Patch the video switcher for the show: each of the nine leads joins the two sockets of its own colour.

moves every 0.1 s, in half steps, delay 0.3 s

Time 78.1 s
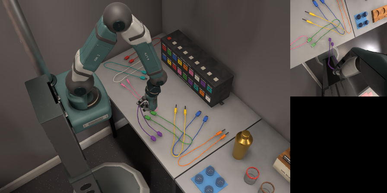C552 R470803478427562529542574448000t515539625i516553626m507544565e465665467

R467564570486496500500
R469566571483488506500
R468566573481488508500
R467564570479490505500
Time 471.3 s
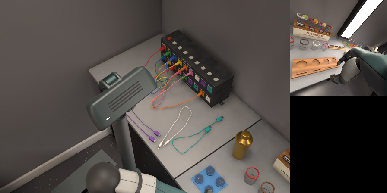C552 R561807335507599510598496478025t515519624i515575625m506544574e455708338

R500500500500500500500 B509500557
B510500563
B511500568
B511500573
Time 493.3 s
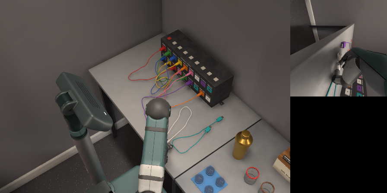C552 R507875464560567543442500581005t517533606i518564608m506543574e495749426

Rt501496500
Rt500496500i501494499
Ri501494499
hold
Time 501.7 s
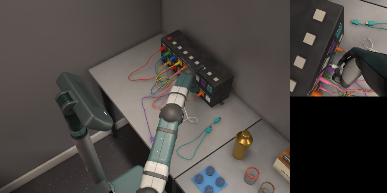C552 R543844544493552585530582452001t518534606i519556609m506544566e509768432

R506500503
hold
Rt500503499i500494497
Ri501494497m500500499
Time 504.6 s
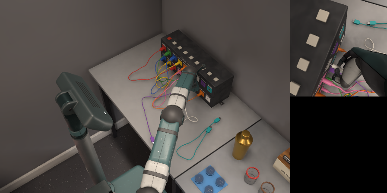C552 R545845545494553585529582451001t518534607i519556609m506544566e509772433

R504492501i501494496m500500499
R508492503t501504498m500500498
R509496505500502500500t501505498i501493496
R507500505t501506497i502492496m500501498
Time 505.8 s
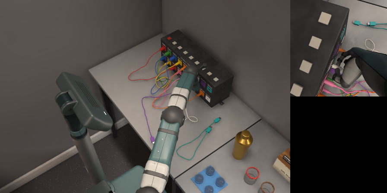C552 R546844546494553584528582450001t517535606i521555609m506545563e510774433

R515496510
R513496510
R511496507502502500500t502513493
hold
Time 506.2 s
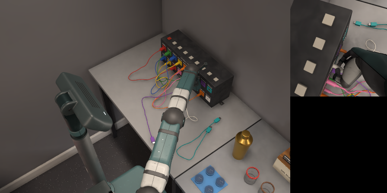C552 R548843547494554584529582450000t517535606i519555608m506545563e511778434

R509496507
hold
hold
R504498502t505515492i503483489
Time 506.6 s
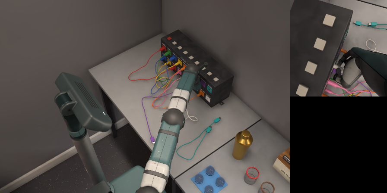C552 R548843547495553585528582450000t515535605i519555608m506545563e511779434

R498500498500500500500t504514492i503484489
R498500498t501505498i501494497
R498500500t499499499i500501500
Rt499496501i500503500
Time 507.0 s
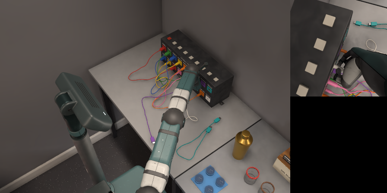C552 R548843547496553585527582450000t515535606i519555608m506545563e511777434

Rt500495501i500505500
R498500500t501491502i499511499m500499505
Rt502493501i499509499m500500506
Rt502499499i499505499m500500506
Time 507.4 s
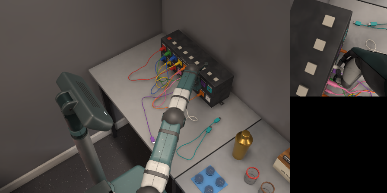C552 R548843547495553585527582450005t514532606i519558608m506545563e511777434

R499498496t502502499m500500506
R501484474m500499505
R501468444500502500500i500499500m500499504
R489456414
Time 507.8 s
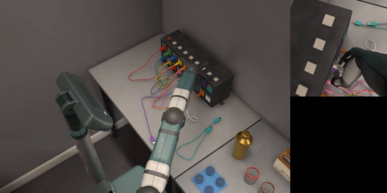C552 R548843547495553585527582450013t516527606i518567608m506545570e511776434

R475456396498498500500m500500501
R464472401497484494500t500503499i500497499
R461490414498464484500t501500500i500499500
R463512431497442473500
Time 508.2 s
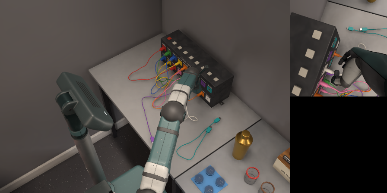C552 R545835531496553585528582450011t517528606i518566608m506544574e508749423

R465526443495428463500t500499501i500501501
R464530449495420459500
R464530451495420457500
R462530453494420455500
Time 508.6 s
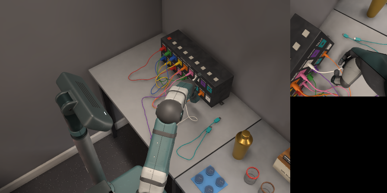C552 R536836515474557578560573466010t518529606i518565608m506544574e505736414

R460528454494420453500
R458528454494420453500
R456528454494420451500
R456528454495420449500
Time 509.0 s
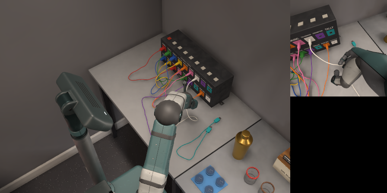C552 R528843503456572554588547510011t517529607i518565608m506544574e504732410

R454528454493420447500
R452528453493418445500
R450530453495420445500
R448532451495420443500
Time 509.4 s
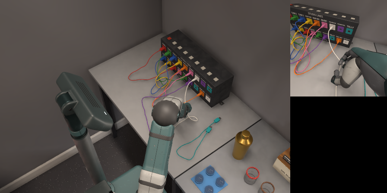C552 R520849493461588528582519554011t517529607i518565608m506544574e502730409

R448530451496420441500
R446532449496420439500
R448532449498420439500
R448534447498420437500
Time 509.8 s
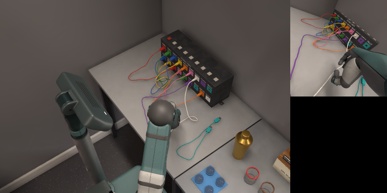C552 R510857481496600509531493595011t517529607i518565608m506544574e497728409

R450534447500424439500
R460528454500438450500
R470520468503456464500
R484512484501476480500
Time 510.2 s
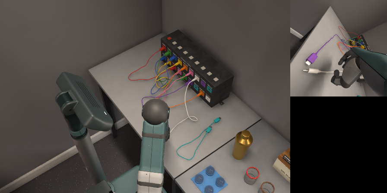C552 R501864470535592517470494595011t517529607i518565608m506544574e491730412

R495504495
hold
hold
R497512496502498498500
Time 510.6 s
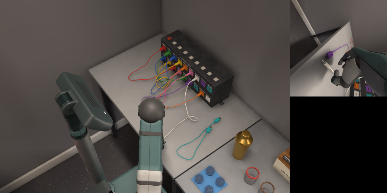C552 R497866466546585526450500586011t517529607i518565608m506544574e489733414

R493524491502494496500
R495534491503494494500
R497536494502496496500
R496530498
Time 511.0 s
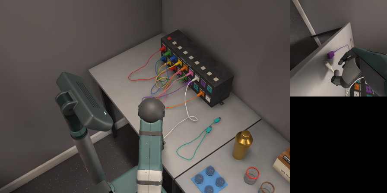C552 R497868465547584528449500586011t517529607i518565608m506544574e489733415

R498522500t500505500i500495500
R500512500
Ri500495500
Ri501495500
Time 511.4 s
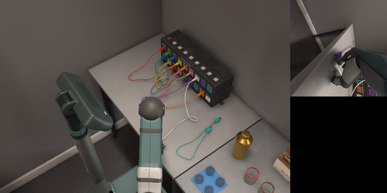C552 R496875464548583530447500585010t517529607i518565608m506544574e489741422

Ri501495500
Rt501502500i501495500
Rt501502500i501495500
Rt501499500i500499500
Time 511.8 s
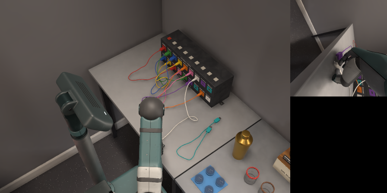C552 R496875465547583530447500585003t517534607i518560608m506544574e489741422

Rt500501498i500498498m500500499
Ri500497498m500500497
R502504498498502502500t501503499
R506502501492514513500m500500497
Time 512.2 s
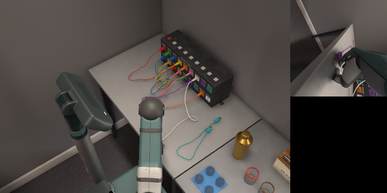C552 R496875465547583530447500585002t517534606i518558607m506544574e489741422

R512502504486530528500m500500497
R515504506483546540500m500500497
R519504509483560550500m500500497
R519504509489570555500t500502500m500500497
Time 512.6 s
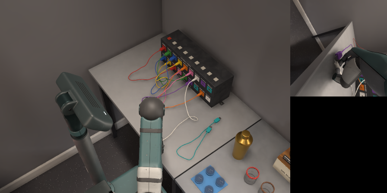C552 R497876464541589521456499590001t518535605i519558607m506544570e490740421

R519504509495576556500
R519504507503580555500m500500497
R521504507511580554500
R519504507519576553500
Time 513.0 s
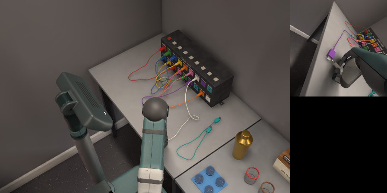C552 R498876465509600501504499600001t518535606i519557606m507544566e494738419

R517504506526572550500
R517506506532564547500
R515506506537554541500
R514506504534542533500
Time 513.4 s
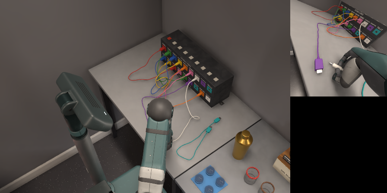C552 R501876468474595518557500582001t518535606i519557607m507544564e498741420

R512506504527530524500
R508504503516516514500
hold
hold
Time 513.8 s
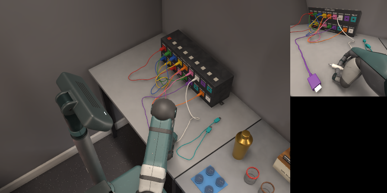C552 R503876470463579549580500560001t518534606i519557607m507544564e501749425

hold
Rt499505498i501496499m500501500
R502500500m500501499
R502484500
R502460502500502502500t499505498i500496498
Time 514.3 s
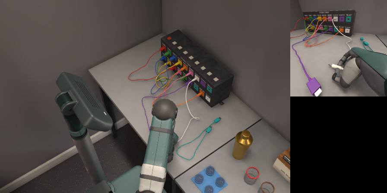C552 R503876470463577552581500558001t519534606i519557607m507544564e501750426

R509424511501510510500t500503499i500497499
R518400520499518520500t500502499i500498499m500500501
R524390529498526530500m500500502
R530394536497532536500
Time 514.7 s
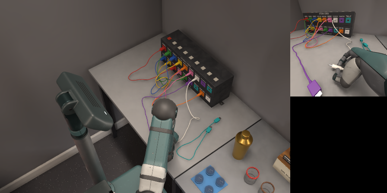C552 R504870471462576552582502557001t517535606i519557607m507545563e500741420

R539408541497538538500t501503499i501497499
R552428547497544542500
R573456556496554546500t501504498i501496498m500500499
R589480562498562550500t500505498i500495498m500500498
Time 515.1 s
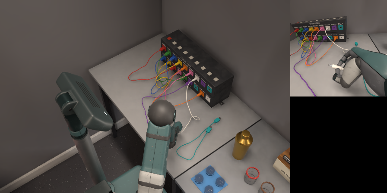C552 R509847478458567560590522538001t517534606i518557608m507545565e497724402

R596494565498566550500i500495497
R596500565498566548500
R591514562498562544500t501506498
R583532561499560540500i501495498
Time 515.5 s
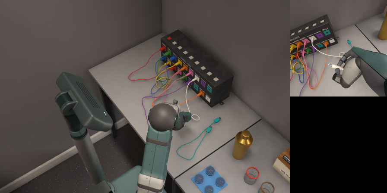C552 R525838491464555576584554500001t517535606i519556608m507545564e501725402

R575556560499554536500
R565574559498548530500
R555586558499538524500
R547586557500528516500
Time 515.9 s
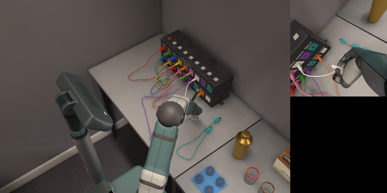C552 R541841504483548586559575470001t517535606i519556607m507545563e507732410

R533570545501516508500
R516548528
R507524511
Rt501505498m500500499
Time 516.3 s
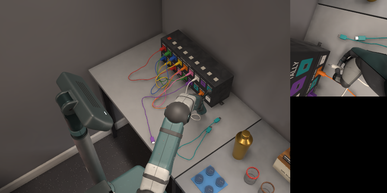C552 R555861518501548588531583455001t517535606i519557608m507545563e515756425

Rt500503499i500497499
Rt500502499m500500501
R500500502498500500500m500500503
R503498504489500505500
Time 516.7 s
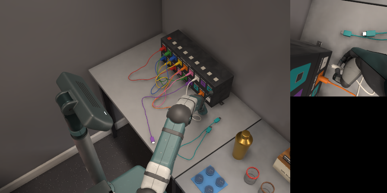C552 R556865521501547588531584455001t517535606i519557608m507545563e516760426

R507494507481502510500m500499503
R511494507483502508500
R511498507489500505500
R509498505
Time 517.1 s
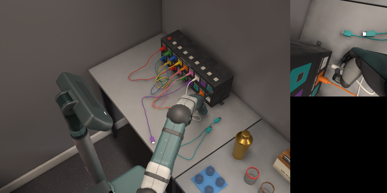C552 R557865521500552586529582450001t517534607i518557608m507545565e516762427

R508498503
R506500503
hold
R502500502
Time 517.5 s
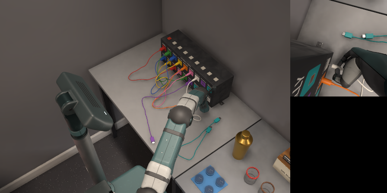C552 R559865523499557582526579445001t517534607i518557608m507544567e517765428

hold
hold
R504498501500502500500t501504499i501496498
R506498501t501504498i501496497m500501499
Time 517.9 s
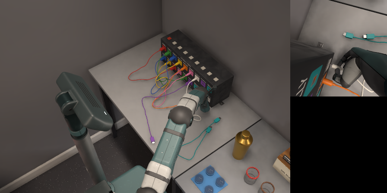C552 R559865523499557582526579445001t517534607i518557608m507544567e517765428

R508500503t501505498i501495497m500501498
R509500505t501506497i501494497
R509500505m500501498
Rt502507497i501493497m500500498
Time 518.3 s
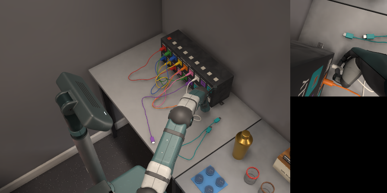C552 R560864523500557582525579444001t517535606i519556607m507544566e518766428

R506500503t503508497i502492496
Rt503509496i502491495m500500499
Rt503511495i502490494
R507500507t503513493i502487492
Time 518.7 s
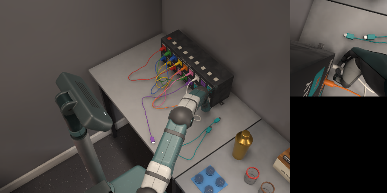C552 R561865523500558582525579444000t516535606i519556607m507545564e518766428

R509500507500502500500t503514493
R509498509
R511498511
R514498514
